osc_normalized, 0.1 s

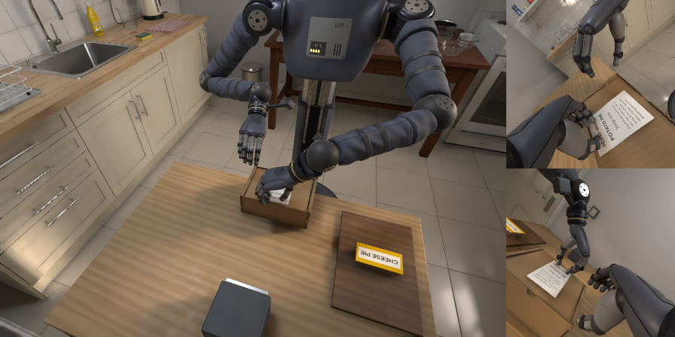R 415 -161 134, 45 2 -89, 89 7 45, 57, tips 15 11 124, 22 83 125, 4 83 125, -13 83 121, -27 84 110. L 523 -77 95, 0 -1 -100, 9 100 -1, 25, tips 17 -28 124, 21 -67 125, 4 -68 125, -12 -70 122, -27 -72 109. Camera 1024 -12 680, -70 -18 -69, -24 97 -1

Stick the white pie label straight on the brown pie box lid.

[0.033, -0.147, 0.034, -0.012, 0.084, 0.079, -0.25, 0.000, 0.000, 0.000, 0.000, 0.000, 0.000, 0.000, 0.000, 0.000, 0.000, 0.000, 0.000, 0.000, 0.008, 0.000, 0.000, 0.000, 0.000, 0.000, 0.000, 0.000, 0.43, 0.000, 0.000, 0.000, 0.000, 0.000, 0.000, 0.000, 0.000, 0.000, 0.000, 0.000, 0.000, 0.000, 0.000, 0.000]
